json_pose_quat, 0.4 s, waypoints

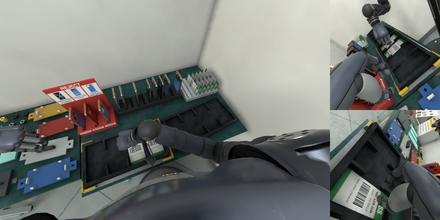R 326 92 82, 27 1 -96, 0 100 0, 7, tips 15 31 124, 16 63 125, 7 43 72, -10 41 66, -21 39 59. L 367 400 211, 1 -17 -99, 11 98 -17, 28, tips 15 -26 125, 23 -68 125, 6 -68 125, -10 -40 66, -21 -39 60. Base. Camera 115 -20 674, 50 -15 -85, -29 -96 0
{"right": {"position": [0.326, 0.092, 0.082], "rotation": [0.136, -0.002, 0.991, 0.002], "gripper": 0.007, "thumb": [0.015, 0.031, 0.124], "index": [0.016, 0.063, 0.125], "middle": [0.007, 0.043, 0.072], "ring": [-0.010, 0.041, 0.066], "little": [-0.021, 0.039, 0.059]}, "left": {"position": [0.367, 0.400, 0.211], "rotation": [0.011, 0.055, 0.995, -0.085], "gripper": 0.028, "thumb": [0.015, -0.026, 0.125], "index": [0.023, -0.068, 0.125], "middle": [0.006, -0.068, 0.125], "ring": [-0.010, -0.040, 0.066], "little": [-0.021, -0.039, 0.060]}, "base": [0.000, 0.000, 0.000]}

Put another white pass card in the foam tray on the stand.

{"right": {"position": [0.349, 0.039, 0.099], "rotation": [0.135, -0.002, 0.991, 0.000], "gripper": 0.003, "thumb": [0.015, 0.034, 0.123], "index": [0.016, 0.060, 0.124], "middle": [0.007, 0.044, 0.074], "ring": [-0.010, 0.041, 0.065], "little": [-0.021, 0.040, 0.059]}, "left": {"position": [0.366, 0.399, 0.212], "middle": [0.006, -0.069, 0.125]}, "base": [0.000, 0.000, -0.001]}
